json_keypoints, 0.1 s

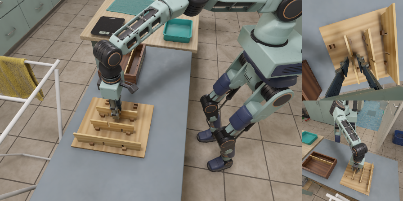R 695 150 54, 0 0 -100, 32 95 0, 30. Base. Camera 663 674 720, -13 -64 -76, -98 17 2
{"arm": {"points": [694.2, 150.3, 173.8, 686.7, 126.4, 53.8, 702.6, 173.8, 53.8]}, "base": [0.0, 0.0, 0.000]}

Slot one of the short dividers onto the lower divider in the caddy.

{"arm": {"points": [693.8, 151.4, 166.8, 686.5, 127.4, 46.8, 702.4, 174.7, 46.7]}}
